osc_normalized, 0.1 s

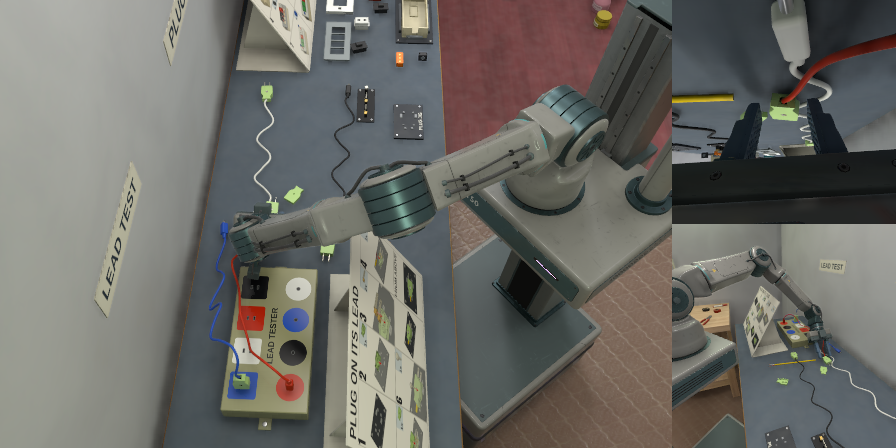R 484 -351 25, -46 -53 -71, 76 -65 0, 41. Base. Camera 844 381 1238, -32 -44 -84, -80 60 -1

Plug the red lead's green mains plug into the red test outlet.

[-0.002, -0.002, -0.014, 0.000, 0.000, 0.000, 0.25, 0.000, 0.000, 0.000]
